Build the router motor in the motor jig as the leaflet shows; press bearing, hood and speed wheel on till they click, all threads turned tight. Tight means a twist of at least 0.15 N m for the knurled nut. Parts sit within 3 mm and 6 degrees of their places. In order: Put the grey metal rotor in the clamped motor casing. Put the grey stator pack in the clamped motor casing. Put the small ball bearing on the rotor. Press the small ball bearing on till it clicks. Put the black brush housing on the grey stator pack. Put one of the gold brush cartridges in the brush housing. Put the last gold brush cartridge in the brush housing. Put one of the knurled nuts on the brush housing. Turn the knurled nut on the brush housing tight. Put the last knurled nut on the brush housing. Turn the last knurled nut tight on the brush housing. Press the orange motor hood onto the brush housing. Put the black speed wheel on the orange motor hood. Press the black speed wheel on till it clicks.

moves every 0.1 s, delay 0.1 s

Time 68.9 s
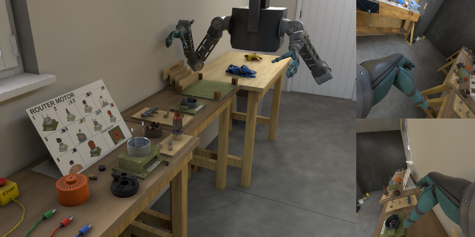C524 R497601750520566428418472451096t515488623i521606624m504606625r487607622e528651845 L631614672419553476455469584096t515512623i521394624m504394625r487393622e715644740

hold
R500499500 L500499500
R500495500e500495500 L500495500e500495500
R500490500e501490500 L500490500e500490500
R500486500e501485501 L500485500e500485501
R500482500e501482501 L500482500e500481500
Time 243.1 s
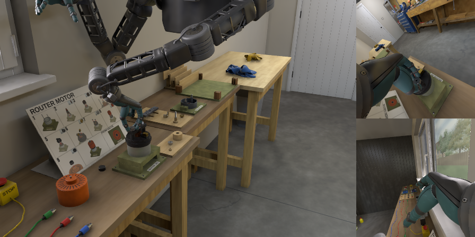C524 R397532543523562425426461445096t515488623i521606624m504606625r487607622e422590636 L456632529500600500423500436019t515472624i524438625m506438624r489457556e516554527

L501500499500445500500t500500501i500496500m500497500r500501505
L501500499500443501500i500497500
L500499500501442501500m501498501r501501505e559517471
L501500500501442501500r501501505
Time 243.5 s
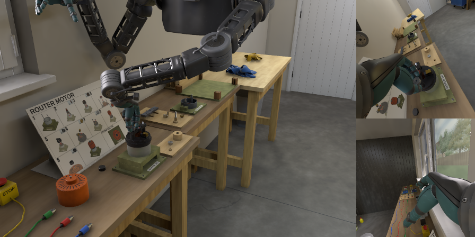C524 R397532542523562425426461445096t515488623i521606624m504606625r487607622e422590636 L456632528500600499486499401025t515474625i524433625m506434625r489458560e533561515

L501500500501445501500r500501504
L500500501501449501500r500501503
L500500501501452501500r500501502
L500500501500455501500
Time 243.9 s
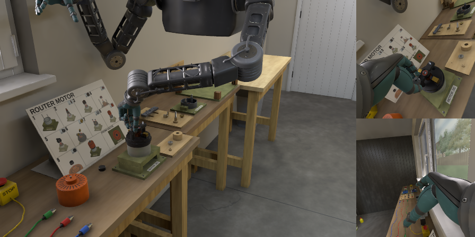C524 R397532543523562425426461445096t515488623i521606624m504606625r487607622e421591636 L456632528501600500562499422026t515474625i524433625m507433625r490459565e555566508

L501500501500458500500e526510503
L499499501501459500500
L500500501501458501500
L500500500500457501500
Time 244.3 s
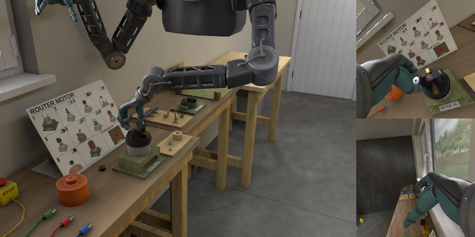C524 R397532543523562425426461445096t515488623i521606624m504606625r487607622e421590636 L456632528501600500596499473026t515473625i524433625m507433625r490460566e567570509

L500500499500452500500
L499500499500446500500
L499500500499442500500
L499500499499441500500e470527542
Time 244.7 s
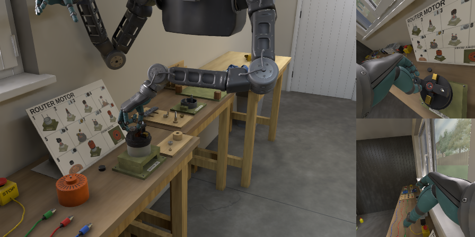C524 R397532542523562425426461445096t515488623i521606624m504606625r487607622e421590636 L456632528500600501591500541026t515473625i524433625m507433625r490460566e569583521

L499500499500441499500
L500500499500443499500
L500501501500452499500e462506535
L501501501499464499500e469498520
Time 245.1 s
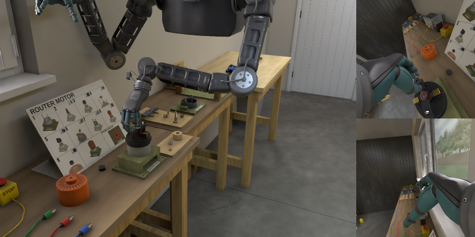C524 R397532542523562425426461445096t515488623i521606624m504606625r487607622e421591636 L456632528499600501529499596026t515473625i524433625m507433625r490460566e555592539

L501500500499479499500
hold
hold
hold
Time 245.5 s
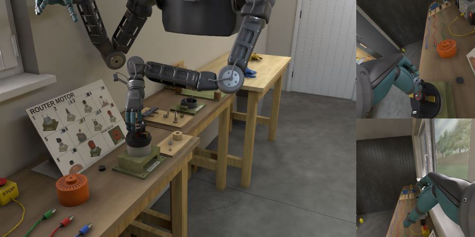C524 R397532543523562425426461445096t515488623i521606624m504606625r487607622e422590636 L456632529499600500495500600026t515473625i524433625m507433625r490460566e546592544

L499501500t500495500i500504500m500504500e499497494
L500502500t500493500i500505500m500505500e498496492
Li500505500m500506500
L500501500t500499499i500505500m500506500
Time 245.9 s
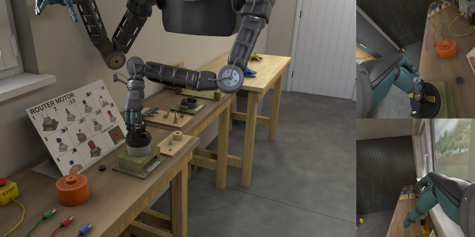C524 R397532542523562425426461445096t515488623i521606624m504606625r487607622e422590636 L456633528500600500495500600020t515471625i524436626m507436626r490460566e546591543

L500500499500502500500m500503500e500498495
L500500500500504500500t501490497i499503499m499503498r500500499e502497491
L500500500500510500500t502482495i499504498m499504497r500500497e507498488
L500500501500518500500t502478493i499507497m499506496
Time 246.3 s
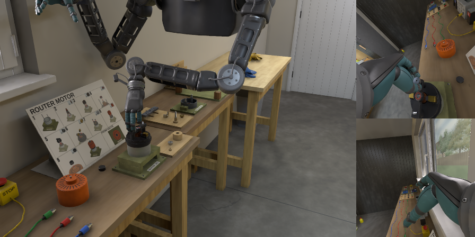C524 R397533542523562425426461445096t515488623i521606624m504606625r487607622e422590636 L456633528500600500498500600016t515471624i524439626m506439626r490460566e546590540

L500500499500534500500t502481494m500507497r500500497
L500500499500549500500i499508497r500500497
L500500499500557500500
L500500500500559500500t500483494r500500497
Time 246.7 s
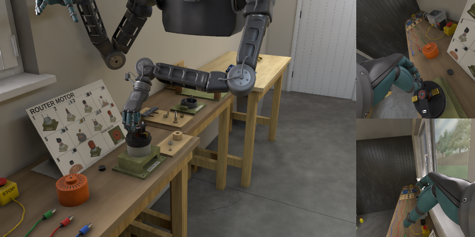C524 R397533543523562425426461445096t515488623i521606624m504606625r487607622e421591636 L456633529500600500543500590013t516467624i524439625m506439625r490460562e557589531

L500499500500559500500
L500500501500558500500t500483495m500507497r500499497
L499500501501552500500
L499500501501546501500e496465471
